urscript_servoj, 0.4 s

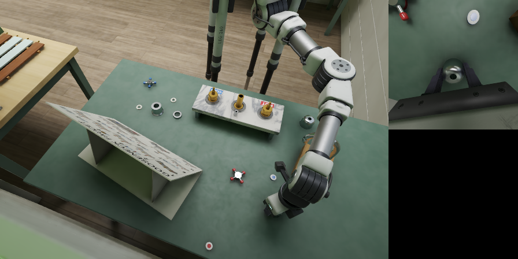R joints -24 88 92 59 90 87 126, 897 -70 19, 0 -1 -100, -32 95 -1, 47. Torso joints 591. Base. Camera 1040 -330 719, -54 3 -84, 6 100 0
servoj([-0.4124, 1.5378, 1.6005, 1.0310, 1.5763, 1.5222, 2.1959])
rq_move(146)
set_torso([0.591])
set_base([0.000, 0.000, 0.0000])

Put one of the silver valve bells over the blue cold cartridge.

servoj([-0.4233, 1.5596, 1.5898, 1.0575, 1.5644, 1.5412, 2.1830])
rq_move(170)
set_base([0.000, 0.000, 0.0002])
